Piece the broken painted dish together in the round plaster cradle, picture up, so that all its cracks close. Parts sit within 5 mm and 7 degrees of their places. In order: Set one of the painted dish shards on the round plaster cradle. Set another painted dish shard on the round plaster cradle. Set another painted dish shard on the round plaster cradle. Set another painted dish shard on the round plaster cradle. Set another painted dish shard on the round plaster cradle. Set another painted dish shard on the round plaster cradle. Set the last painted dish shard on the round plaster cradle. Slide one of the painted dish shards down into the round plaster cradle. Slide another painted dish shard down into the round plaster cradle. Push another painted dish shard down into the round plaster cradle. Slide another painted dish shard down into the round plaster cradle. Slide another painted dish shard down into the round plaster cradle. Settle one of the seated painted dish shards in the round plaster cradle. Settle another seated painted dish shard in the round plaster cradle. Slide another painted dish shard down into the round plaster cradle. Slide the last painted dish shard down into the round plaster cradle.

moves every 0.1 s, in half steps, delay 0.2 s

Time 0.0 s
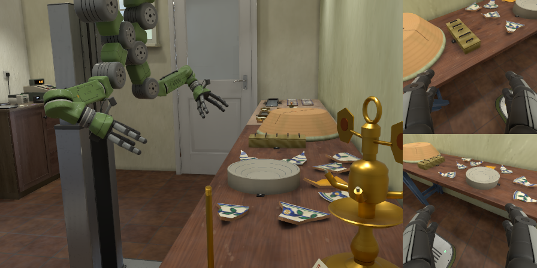C511 R448558535582552523529497404126t518426647i518574647m482574647r482426647e417508593 L515559713556570456432510428126t518574647i518426647m482426647r482574647e436526678

hold
R500496500 L498496501
R500492500 L498490501
R497486499 L500482500
R497478499 L499474498
R498472501 L499470498
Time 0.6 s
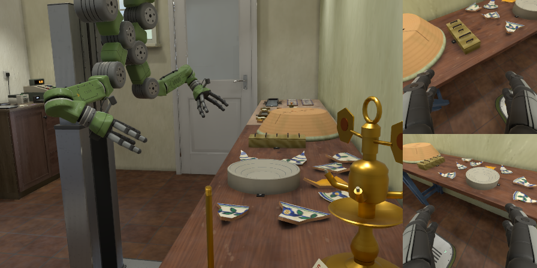C511 R448556535582552523529497404126t518426647i518574647m482574647r482426647e417507593 L515557713556571457432510428126t518574647i518426647m482426647r482574647e436526678

R500470500 L500466500
R500474500 L498470501
R500482500 L498480501
R500490500 L500490500
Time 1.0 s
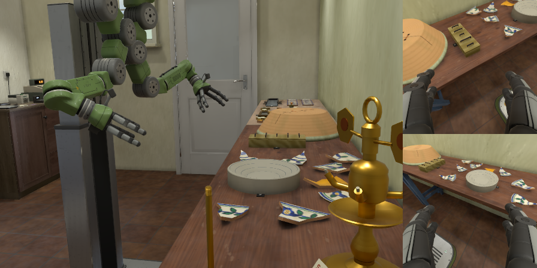C511 R448550535582553523529497404126t518426647i518574647m482574647r482426647e417504593 L515550713556571457432510428126t518574647i518426647m482426647r482574647e437524679

L499496498
R497498499
hold
hold
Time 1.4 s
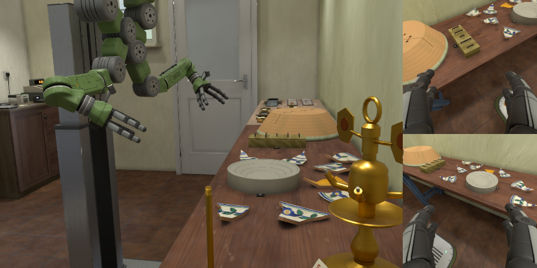C511 R448549535582552523529497404126t518426647i518574647m482574647r482426647e417503593 L515549713556571456432510428126t518574647i518426647m482426647r482574647e437524679

B503497500
R500500500 B511490501
B522481501
B533472501
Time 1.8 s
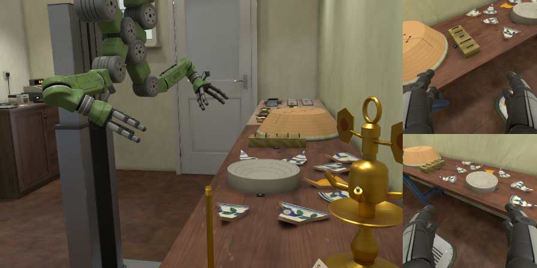C511 R449548534582552523529497404126t518426647i518574647m482574647r482426647e418503591 L515549712556570456432510428126t518574647i518426647m482426647r482574647e438524677

B540466502
B545461502
B546460502
B544463502
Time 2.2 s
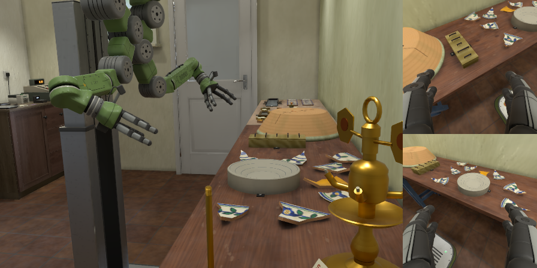C511 R463549516582552524529497404126t518426647i518574647m482574647r482426647e431504574 L528549694556571457432510427126t518574647i518426647m482426647r482574647e450524660

B538468502
B530474501
B520482501
B509492501
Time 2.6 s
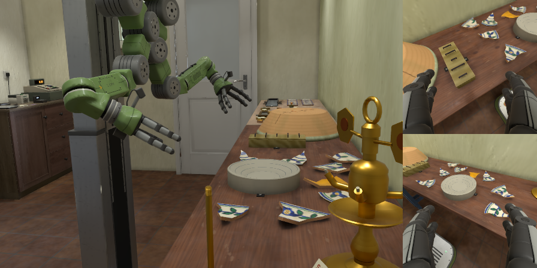C511 R477550497582553524530497405126t518426647i518574647m482574647r482426647e445503557 L542549676556571457432510427126t518574647i518426647m482426647r482574647e464524642

hold
hold
hold
hold
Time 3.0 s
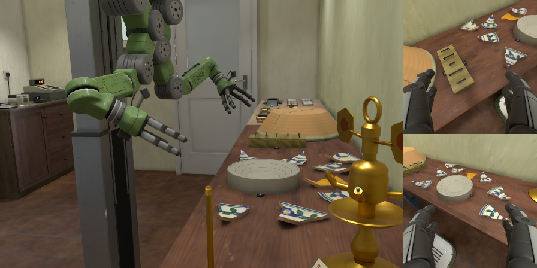C511 R478549496582552524530497405126t518426647i518574647m482574647r482426647e447503554 L543549675557570457432510427126t518574647i518426647m482426647r482574647e465524640

hold
hold
hold
hold
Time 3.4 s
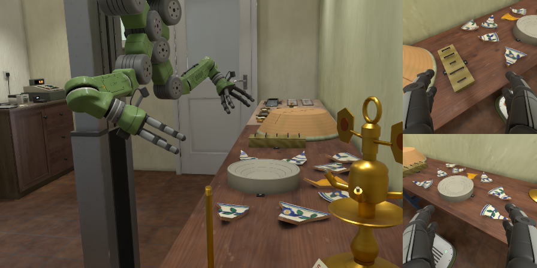C511 R479549496582552524530497405126t518426647i518574647m482574647r482426647e447503554 L543549675556571457432510427126t518574647i518426647m482426647r482574647e465524640

hold
hold
R498506501e500506500 L498506501e500506500
R499520498e500520500 L499520498e500520500
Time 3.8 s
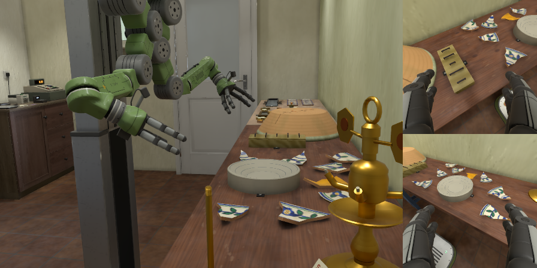C511 R479549496582552524530497405126t518426647i518574647m482574647r482426647e447503554 L543549675557570457432510427126t518574647i518426647m482426647r482574647e465524640

R499536498e500536500 L499536498e500536500
R500548500e500546500 L500546500e500544500
R500556500e500552500 L500554500e499548498
R500552500e500550500 L500552500e499548498
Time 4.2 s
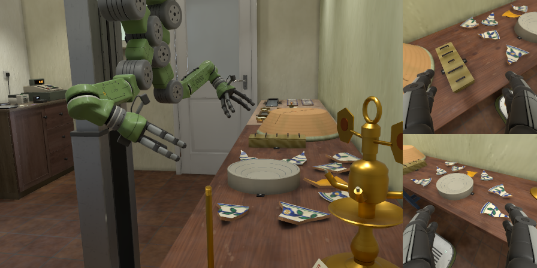C511 R479556496582552524530497405126t518426647i518574647m482574647r482426647e447510554 L543556675556571457432510427126t518574647i518426647m482426647r482574647e465531640

R500544500e500544500 L500544500e500546500
R498542501e500542500 L497540499e500544500
R498544501e500544500 L497542499e500544500
R499538498e500542500 L499538498e500542500
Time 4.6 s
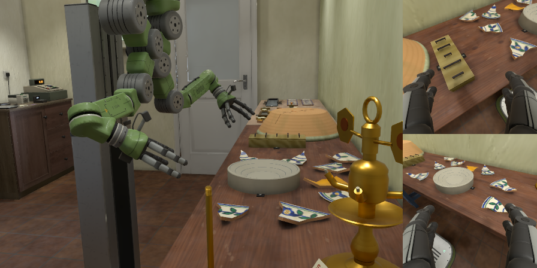C511 R479567496582552524530497405126t518426647i518574647m482574647r482426647e447520554 L543567675556571457432510427126t518574647i518426647m482426647r482574647e465541640

R499524498e500532500 L500524500e501534502
hold
L498502501
hold
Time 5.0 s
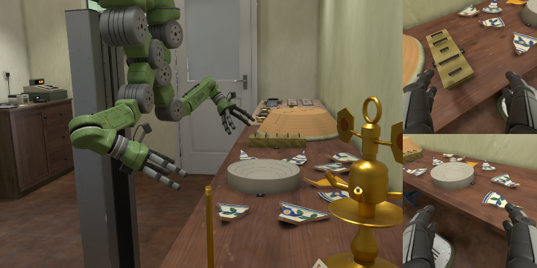C511 R479572496582552524530497405126t518426647i518574647m482574647r482426647e447527554 L543572674557570457432510427126t518574647i518426647m482426647r482574647e465548640

hold
hold
R503500497496498499500t500504500i500496500m500496500r500504500 L500498500503500503500
R506500494489494499500t500509500i500491500m500491500r500509500 L500496500507500508500
R512500486479486500500t500512500i500489500m500489500r500511500 L501494497512500517500
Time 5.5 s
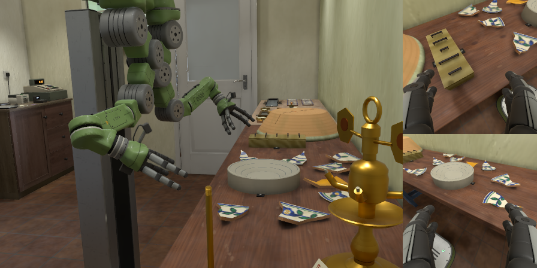C511 R479572496582552524530497405126t518426647i518573647m482573647r482427647e447527554 L543573674556571457432510427126t518574647i518426647m482426647r482574647e465547640

R519500479469480501500t500510500i500489500m500489500r500511500 L501492497518500524500
R525500473463476501500t500507500i500489500m500489500r500511500 L501490497524500530500
R528500470457472503500t500505500i500489500m500489500r500511500 L503488497528500537500
R530500470455468504500t500505500i500489500m500489500r500511500 L503488497529500539500
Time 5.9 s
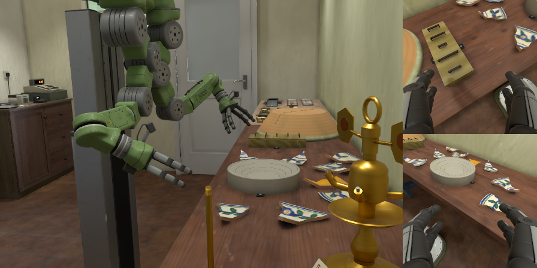C511 R482573493579557524541480411104t518440647i518560647m482560647r482440647e445531553 L543572675545582466431508428126t518574647i518426647m482426647r482574647e467545642

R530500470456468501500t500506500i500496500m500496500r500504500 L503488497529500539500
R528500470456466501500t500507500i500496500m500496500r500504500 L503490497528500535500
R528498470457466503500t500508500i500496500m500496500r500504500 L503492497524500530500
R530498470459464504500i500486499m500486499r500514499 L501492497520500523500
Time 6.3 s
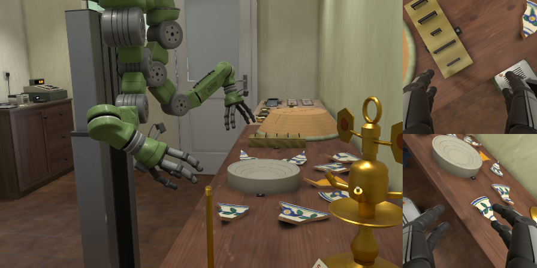C511 R489573486572566522560455434086t518447647i518549647m482549647r482451647e443536548 L543570675519597485430503429126t518574647i518426647m482426647r482574647e474539645

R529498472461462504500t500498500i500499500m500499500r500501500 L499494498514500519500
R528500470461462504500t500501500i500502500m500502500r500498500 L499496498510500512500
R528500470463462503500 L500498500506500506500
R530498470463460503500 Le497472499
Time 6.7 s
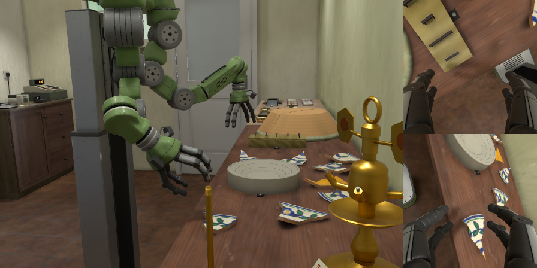C511 R495573480564574520576442470075t518451647i518543647m482543647r482457647e443539541 L543569674502600498430500429126t518574647i518426647m482426647r482574647e477535645

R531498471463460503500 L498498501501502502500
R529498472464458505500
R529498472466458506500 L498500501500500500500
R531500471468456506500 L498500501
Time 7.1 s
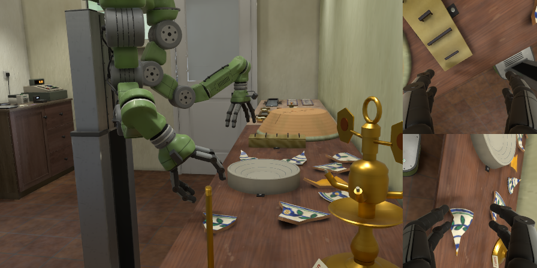C511 R502573473557581517580441510076t518454647i518546647m482546647r482454647e446541533 L543568674500600500429500430126t518574647i518426647m482426647r482574647e478534645

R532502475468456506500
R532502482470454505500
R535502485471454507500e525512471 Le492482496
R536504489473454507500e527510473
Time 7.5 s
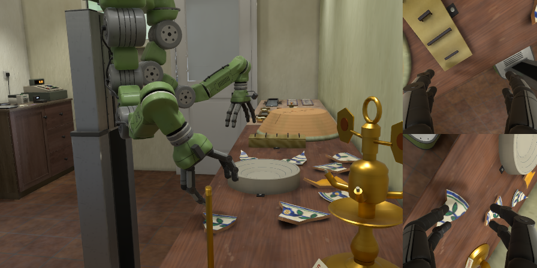C511 R509574467547587514573452549076t518454647i518546647m482546647r482454647e451541525 L543568674500600500429500429126t518574647i518426647m482426647r482574647e478534645

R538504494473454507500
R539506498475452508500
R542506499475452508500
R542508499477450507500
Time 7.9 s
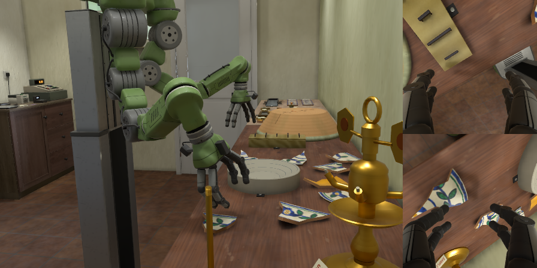C511 R517575465538592511552469580076t518454647i518546647m482546647r482454647e457542520 L543568674500600500429500429126t518574647i518426647m482426647r482574647e477531644

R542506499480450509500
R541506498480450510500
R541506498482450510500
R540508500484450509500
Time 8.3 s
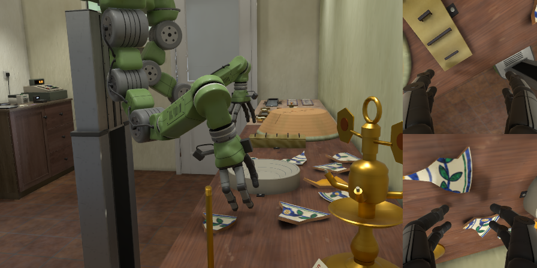C511 R526577464528596509519486597076t518454647i518546647m482546647r482454647e465541516 L543568674500600500429500429126t518574647i518426647m482426647r482574647e477532644

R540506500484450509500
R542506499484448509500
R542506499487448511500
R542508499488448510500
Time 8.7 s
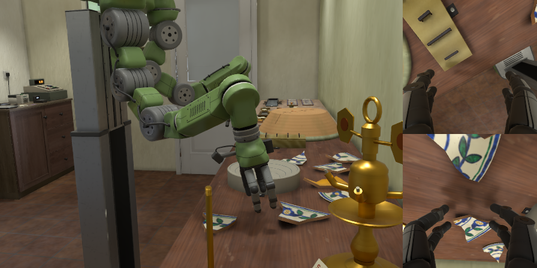C511 R535579464517598506482497598076t518454647i518546647m482546647r482454647e473539512 L543568674500600500429500429126t518574647i518426647m482426647r482574647e477532644

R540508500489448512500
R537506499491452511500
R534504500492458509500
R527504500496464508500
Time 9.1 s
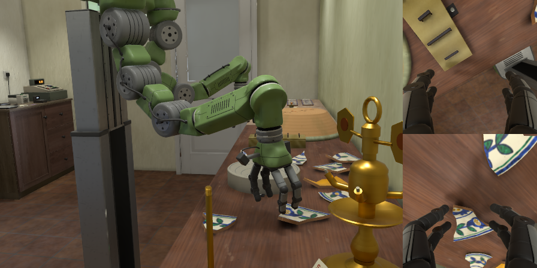C511 R544581463507600503445502584076t518454647i518546647m482546647r482454647e483535510 L543568674500600500429500429126t518574647i518426647m482426647r482574647e477532644

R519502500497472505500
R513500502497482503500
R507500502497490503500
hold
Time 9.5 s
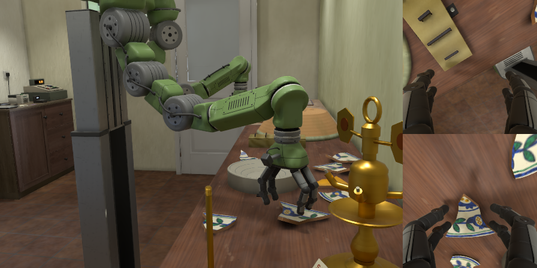C511 R550583463501600501426500568076t518454647i518546647m482546647r482454647e488532508 L543568674500600500429500429126t518574647i518426647m482426647r482574647e477532644

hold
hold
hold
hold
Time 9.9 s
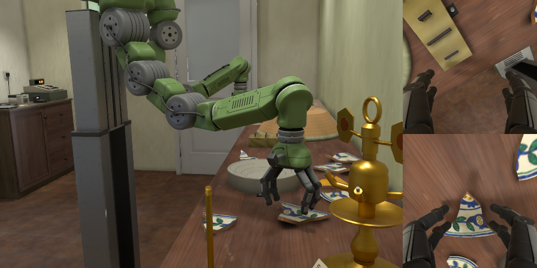C511 R551583463500600500425500566076t518454647i518546647m482546647r482454647e489532508 L543568674500600500429500429126t518574647i518426647m482426647r482574647e477532644

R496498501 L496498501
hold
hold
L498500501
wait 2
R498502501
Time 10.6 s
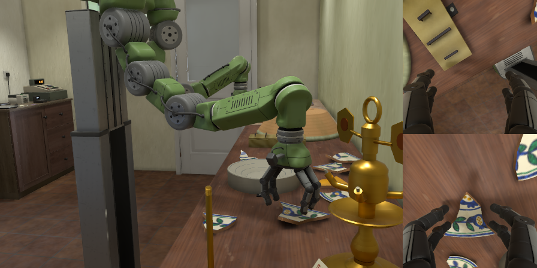C511 R551583463500600500425500566076t518454647i518546647m482546647r482454647e489532509 L543568674500600500429500429126t518574647i518426647m482426647r482574647e477532644

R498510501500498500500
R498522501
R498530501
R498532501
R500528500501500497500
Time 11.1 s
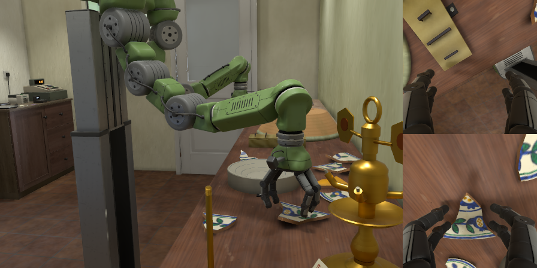C511 R551586463500600500424500565076t518454647i518546647m482546647r482454647e489533509 L543568674500600500429500429126t518574647i518426647m482426647r482574647e477532644

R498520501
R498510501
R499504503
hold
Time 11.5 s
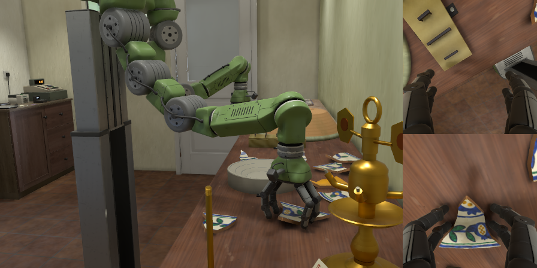C511 R551592463500600501424500565076t518454647i518546647m482546647r482454647e488533509 L543568674500600500429500429126t518574647i518426647m482426647r482574647e477532644

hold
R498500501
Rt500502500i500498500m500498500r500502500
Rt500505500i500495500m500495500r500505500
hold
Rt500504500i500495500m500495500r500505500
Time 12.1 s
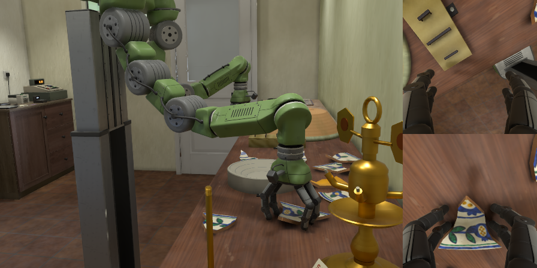C511 R551592463500600501424500565074t518455647i518546647m482545647r482455647e488533509 L543568674500600500429500429126t518574647i518426647m482426647r482574647e477532644

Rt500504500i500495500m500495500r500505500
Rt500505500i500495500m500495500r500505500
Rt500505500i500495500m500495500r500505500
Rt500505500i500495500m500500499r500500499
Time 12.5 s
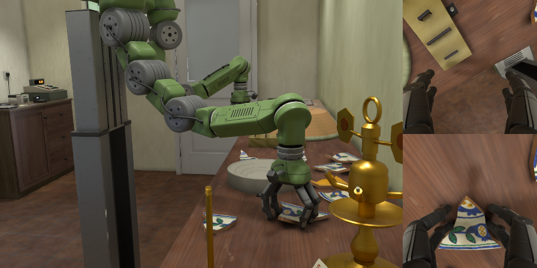C511 R551592463500600501424500565064t518461647i518541647m482539647r482460647e488533509 L543568674500600500429500429126t518574647i518426647m482426647r482574647e477532644

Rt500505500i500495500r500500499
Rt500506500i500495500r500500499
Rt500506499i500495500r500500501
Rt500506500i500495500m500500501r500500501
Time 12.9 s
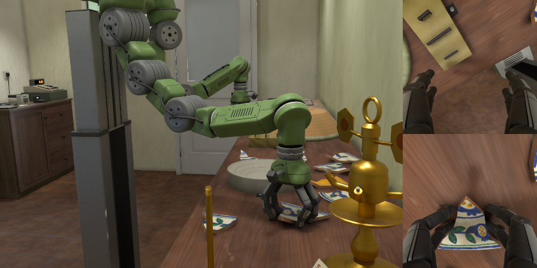C511 R551592463500600501424500565053t518467647i518537647m482539646r482460646e488533509 L543568674500600500429500429126t518574647i518426647m482426647r482574647e477532644

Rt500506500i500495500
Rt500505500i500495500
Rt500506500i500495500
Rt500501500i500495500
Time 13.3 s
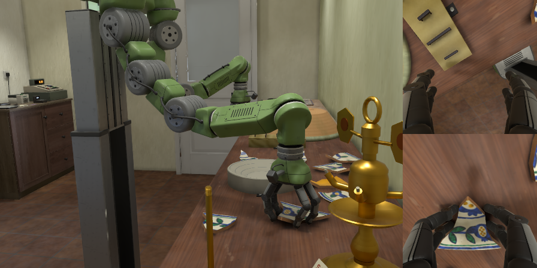C511 R551592463500600500424500565042t518474647i518532647m482540647r482460647e488533509 L543568674500600500429500429126t518574647i518426647m482426647r482574647e477532644

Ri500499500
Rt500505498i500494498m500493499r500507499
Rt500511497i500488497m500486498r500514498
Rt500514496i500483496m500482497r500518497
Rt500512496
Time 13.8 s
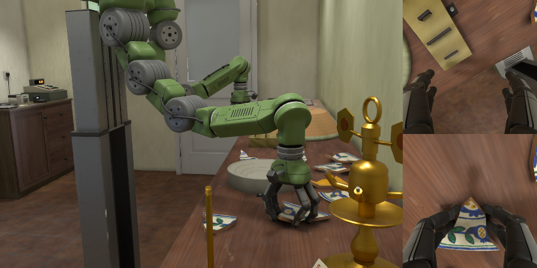C511 R551592463500600501424500565035t518478646i518529646m482538647r482463646e488533509 L543568674500600500429500429126t518574647i518426647m482426647r482574647e477532644

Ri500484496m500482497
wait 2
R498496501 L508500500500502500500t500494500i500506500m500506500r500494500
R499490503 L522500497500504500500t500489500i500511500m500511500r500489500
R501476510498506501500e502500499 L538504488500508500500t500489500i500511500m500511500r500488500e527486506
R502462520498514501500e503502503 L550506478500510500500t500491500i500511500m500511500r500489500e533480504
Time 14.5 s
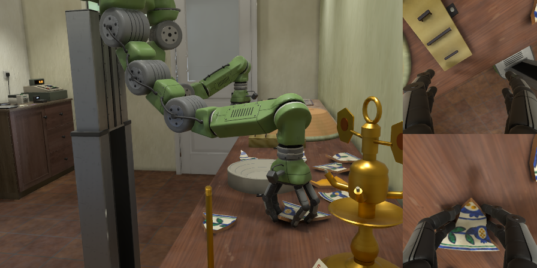C511 R551592463500600501424500565033t518478646i518528646m482538647r482463646e488533509 L545568674500600500429500430124t518570647i518430647m482430647r482570647e479531645

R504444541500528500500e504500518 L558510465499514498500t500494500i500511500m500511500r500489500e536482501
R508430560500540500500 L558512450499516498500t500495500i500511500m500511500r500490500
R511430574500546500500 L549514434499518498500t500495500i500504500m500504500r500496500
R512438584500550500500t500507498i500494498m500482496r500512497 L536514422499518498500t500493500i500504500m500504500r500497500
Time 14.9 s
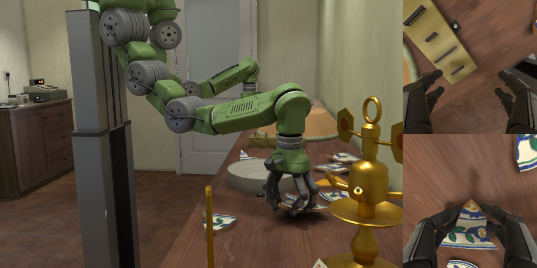C511 R552583469500600500435500576018t519484645i518518644m482536646r482467646e488534513 L556570668499600500423500437097t518558647i518445647m482445647r482555647e486528645

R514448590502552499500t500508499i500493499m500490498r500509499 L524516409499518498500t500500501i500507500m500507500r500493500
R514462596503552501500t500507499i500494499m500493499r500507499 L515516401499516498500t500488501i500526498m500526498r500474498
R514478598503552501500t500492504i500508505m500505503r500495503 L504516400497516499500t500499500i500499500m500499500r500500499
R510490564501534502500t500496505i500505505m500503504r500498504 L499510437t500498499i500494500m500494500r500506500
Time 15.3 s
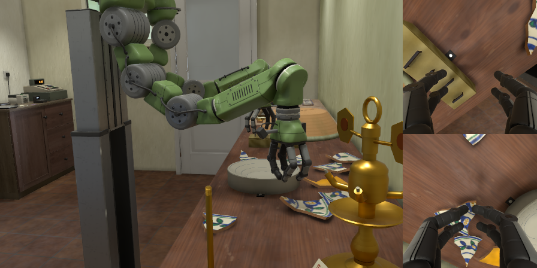C511 R555571487501600499467502594000t519494642i518509642m482517643r482482643e488532521 L564574650500600501415500447084t518553648i518453647m482453647r482547647e489529641

R501498525t500498503i500503504m500501503r500499503 L498504480498504501500t500503499i500487500m500487500r500513500
R499498504502500499500t500503501i500497501r500503501
Rt500505500i500495500m500495500r500505500
Rt500505500i500495500m500495500r500505500 Li500499500m500499500r500501500
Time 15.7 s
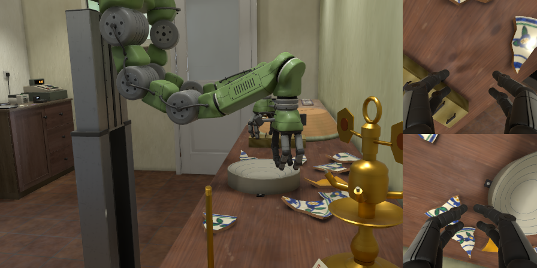C511 R556569498500600499486501599008t519490647i518514647m482519647r482481647e488531525 L564576639500600500412500453082t518550647i518452647m482452647r482548647e489529639

Rt500504500i500495500m500495500r500505500
Ri500495500m500495500r500505500
R497498499500502500500t500491500i500505500m500499500r500501500 L498498501
R500498494500506500500t500486500i500511500m500506500r500493500 L498494501
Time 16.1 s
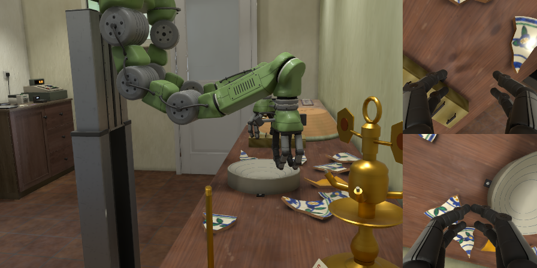C511 R557569498501600499485501599000t519495647i518509647m482514647r482486647e488531525 L564576639500600500412499453084t518550647i518450647m482450647r482550646e489529639

R504502486500512500500t500482500i500516500m500513500r500487500 L498490501
R507508477500522500500t500482500i500518500m500517500r500483500e511490488 L497484499
R509516468500530500500t500483500i500519500m500518500r500482500e514492483 L497480499
R511524461499538498500t500483500i500519500m500518500r500482500e515496481 L498474501
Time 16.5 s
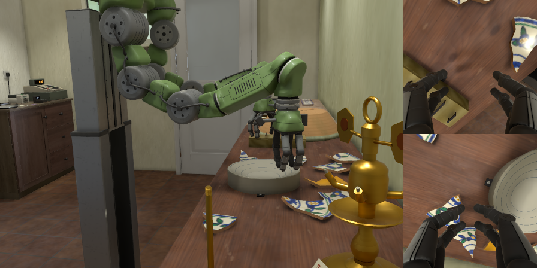C511 R557569496500600499492501600026t519478647i518520647m482521647r482479647e489530523 L564575639500600500412499453084t518550647i518450647m482450647r482550646e489528639

R511532463499542498500t500485500i500517500m500516500r500483500e515500481 L498476501502500499500
R509532470500540500500m500511500r500489500e512498484 L498478501
R505532477500534500500t500495499i500506499e507500487 L498488501
R502530485499528498500i500502499
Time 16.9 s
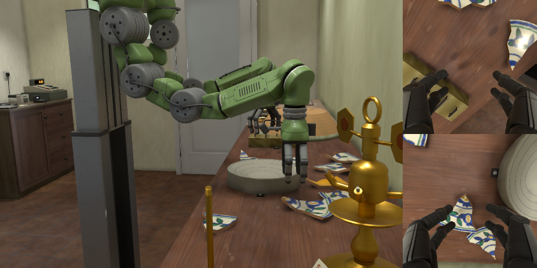C511 R560575488500600500520500598069t519457647i518542647m482542647r482458647e492529519 L564570639500600500412500453084t518550647i518450647m482450647r482550646e489526639

R500526494499520498500
R499518498500514500500
R499508498500508500500
hold
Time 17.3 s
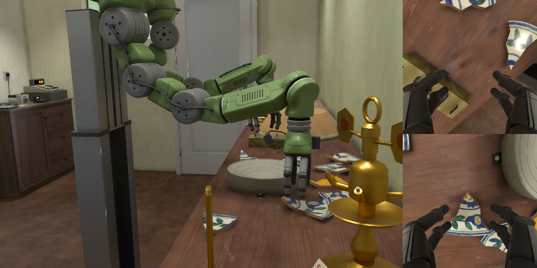C511 R561582485500600500538500592075t519454646i518546646m482545647r482455647e492529518 L564569639500600500412500453084t518550647i518450647m482450647r482550646e489525639

L498498501
R498498501
hold
R498500501
R498506501499502498500
R500514500
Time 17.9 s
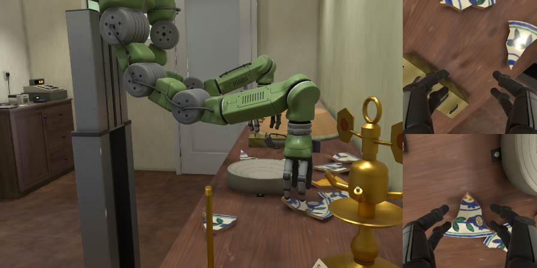C511 R561583485500600500541500591076t519454646i518546646m482545647r482455647e492529518 L564569639500600500412500453084t518550647i518450647m482450647r482550646e490525639

R500526500500502500500
R500532500500502500500
R500532500
R498528501
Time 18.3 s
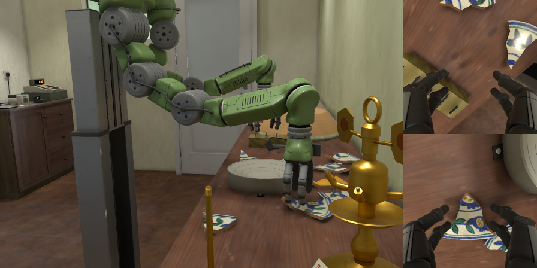C511 R562587485500600500542500591076t519454646i518546646m482545647r482455647e492531518 L564569639500600500412500453084t518550647i518450647m482450647r482550646e490525639

R498518501
R498508501
R498502501
hold
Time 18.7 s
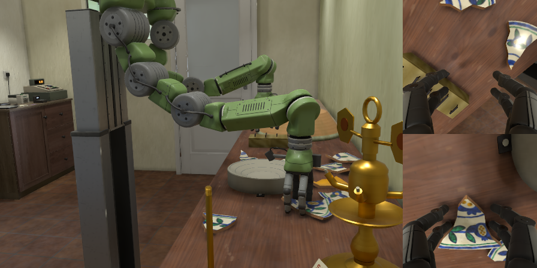C511 R562592485500600500542500591076t519454646i518546646m482545647r482455647e492532518 L564569639500600500412500453084t518550647i518450647m482450647r482550646e489525639

hold
R496502501
R496504501
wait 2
Rt500505500i500495500m500495500r500505500
hold
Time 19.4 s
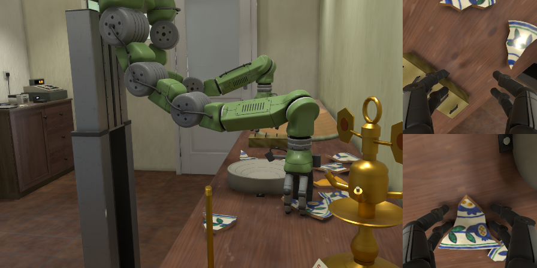C511 R562592485501600500542500591076t519454646i518546646m482546647r482455647e492532518 L564569639500600500412500453084t518550647i518450647m482450647r482550646e490525639

Rt500505500i500495500
Rt500505500i500495500m500495500r500505500
Rt500505500i500495500m500495500r500505500
Rt500505500i500495500m500495500r500505500
